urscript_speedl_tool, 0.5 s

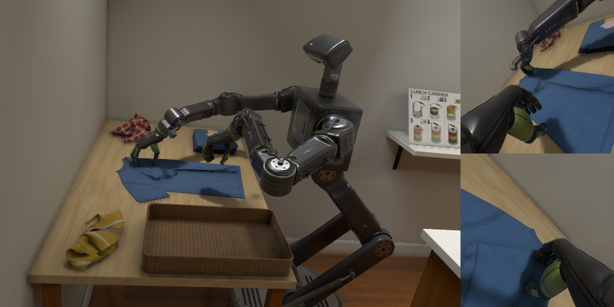R -252 704 1515, 0 100 5, -97 2 -26, 47, tips 15 16 124, 21 78 125, 4 78 125, -12 78 122, -27 80 109. L 29 589 1377, -1 100 8, 89 5 -45, 29, tips 15 -25 124, 21 -68 125, 4 -69 125, -12 -69 122, -28 -71 109. Base. Camera 722, 5 38 93, 99 -13 0

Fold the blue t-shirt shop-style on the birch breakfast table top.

speedl(in_tool([0.000, 0.000, 0.000, 0.00, 0.00, 0.00]), a=5) # right
rq_move(128) # right
set_thumb([0.000, 0.000, 0.002]) # right
set_index([0.000, 0.000, 0.000]) # right
set_middle([0.000, 0.004, 0.002]) # right
set_ring([0.000, 0.000, 0.000]) # right
set_little([0.000, 0.000, 0.000]) # right
speedl(in_tool([-0.113, -0.065, 0.005, -0.04, -0.06, -0.62]), a=5) # left
rq_move(179) # left
set_thumb([0.000, 0.000, 0.000]) # left
set_index([0.000, 0.000, 0.000]) # left
set_middle([0.000, 0.000, 0.000]) # left
set_ring([0.000, 0.000, 0.000]) # left
set_little([0.000, 0.000, 0.000]) # left
set_base([0.000, 0.000, 0.000])
